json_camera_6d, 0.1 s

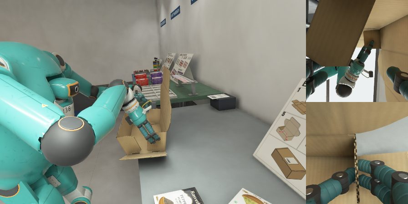R 7 140 672, 55 79 28, 9 28 -96, 0, tips 0 -7 144, 12 7 146, -12 7 146. L -82 29 927, 11 48 -87, 99 -12 5, 79, tips 0 49 145, 12 -47 147, -12 -48 147. Base. Camera 1197, -9 -95 -29
{"right": {"position": [0.007, 0.140, 0.672], "rotation": [0.831, -0.550, -0.082, 0.091, 0.279, -0.956], "gripper": 0.000, "thumb": [0.000, -0.007, 0.144], "index": [0.012, 0.007, 0.146], "middle": [-0.012, 0.007, 0.146]}, "left": {"position": [-0.082, 0.029, 0.927], "rotation": [0.082, 0.869, 0.488, 0.991, -0.123, 0.053], "gripper": 0.079, "thumb": [0.000, 0.049, 0.145], "index": [0.012, -0.047, 0.147], "middle": [-0.012, -0.048, 0.147]}, "base": [0.000, 0.000, 0.000]}

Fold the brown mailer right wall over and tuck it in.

{"right": {"position": [0.006, 0.146, 0.675], "rotation": [0.831, -0.550, -0.082, 0.091, 0.279, -0.956], "gripper": 0.000, "thumb": [0.000, 0.013, 0.132], "index": [0.012, -0.009, 0.139], "middle": [-0.012, -0.012, 0.135]}, "left": {"position": [-0.082, 0.029, 0.927], "rotation": [0.081, 0.869, 0.488, 0.991, -0.123, 0.053], "gripper": 0.079, "thumb": [0.000, 0.049, 0.145], "index": [0.012, -0.048, 0.147], "middle": [-0.012, -0.048, 0.147]}, "base": [0.000, 0.000, 0.000]}
